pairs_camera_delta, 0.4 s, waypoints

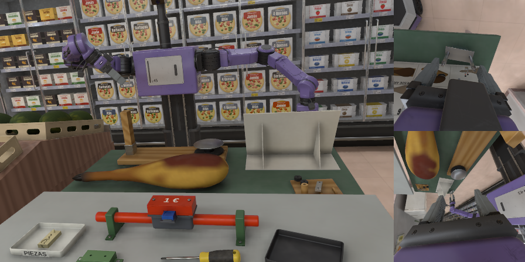R -322 -214 1310, 67 60 44, -37 -24 90, 69. L 529 -10 1498, 9 95 30, 95 1 -32, 94. Base. Camera 1383, -9 -95 -29

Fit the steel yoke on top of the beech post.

R: position x=+0 y=+0 z=+0 rotation rx=-0.3 ry=-0.2 rz=-0.2 | L: position x=+3 y=+29 z=+9 rotation rx=-0.3 ry=+0.4 rz=+0.5 grip=+1 | base forward=+0 left=+0 turn_left=+0.1
